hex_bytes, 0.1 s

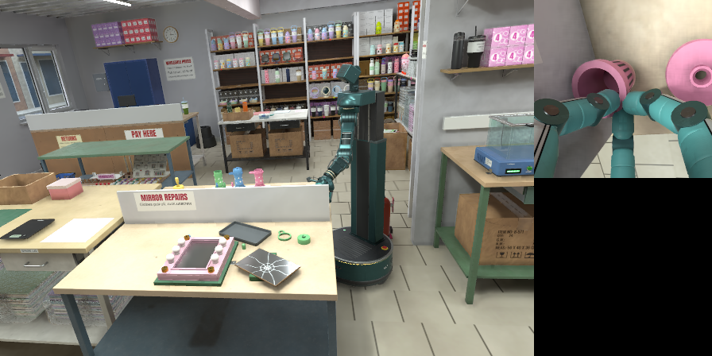R 206 766 1586, -31 93 -22, 76 37 54, 3, tips 0 -12 152, 7 4 151, -8 4 152. Base. Camera 827, -3 35 94, 100 9 0

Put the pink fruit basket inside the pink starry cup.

8178007D9800800800FFF8007E880B8288078147E3807815800800800
